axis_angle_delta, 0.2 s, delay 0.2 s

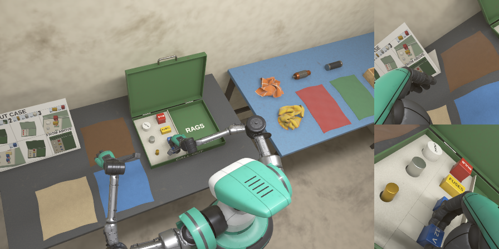R 524 -15 42, -1 1 -100, 100 -7 -1, 24, tips 14 27 124, 24 66 125, 6 65 125, -10 43 56, -22 42 51. L 481 363 284, 0 -1 -100, -100 0 0, 96, tips 15 12 123, 21 -106 124, 4 -106 125, -13 -107 122, -28 -104 102. Base. Camera -151 549 1637, 41 -37 -83, -53 -84 12

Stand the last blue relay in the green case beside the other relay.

right position: 0.0 0.0 -0.1; rotation: -0.27 0.96 -0.03 0.1; gripper: 2.8; thumb: 0.0 -0.2 0.0; index: 0.0 0.2 0.0; middle: 0.0 0.1 0.0; ring: 0.0 0.0 0.0; little: 0.1 -0.1 0.1
left position: 0.0 0.0 0.0
base: 0.0 0.0 0.0
